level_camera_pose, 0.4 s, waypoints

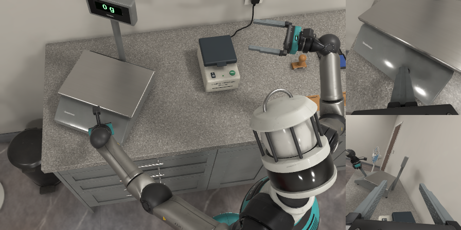R 260 870 765, -97 7 25, 22 -32 92, 80. L -278 1173 590, -19 78 60, 95 0 31, 0. Camera 1250, -1 88 47, 100 1 0
R565718441403507525522468592080 L431793397481578560595500531000

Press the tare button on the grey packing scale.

R565720441405510529525471592040 L430790396481578560595500531000
